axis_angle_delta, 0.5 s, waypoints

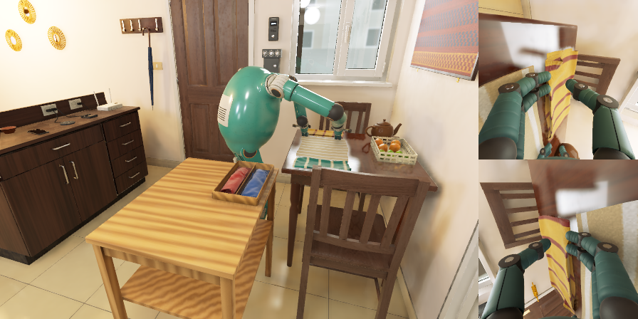R 594 -180 791, 66 53 -53, -42 -33 -85, 23, tips 0 -20 146, 12 19 147, -12 19 147. L 433 -15 792, 64 56 -52, 38 35 85, 22, tips 0 20 145, 12 -19 147, -12 -19 147. Base. Camera -792 -1511 1356, 38 84 -39, 91 -41 -1

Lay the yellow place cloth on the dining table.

right position: -2.5 -2.5 0.9; rotation: 0.90 0.39 0.22 0.1; gripper: 2.3; thumb: 0.0 -0.1 0.0; index: 0.0 0.0 0.0; middle: 0.0 0.1 0.0
left position: -2.5 -2.6 0.9; gripper: 2.2; thumb: 0.0 0.0 0.1; index: 0.0 0.0 0.0; middle: 0.0 0.0 0.0
base: 0.0 0.0 0.0
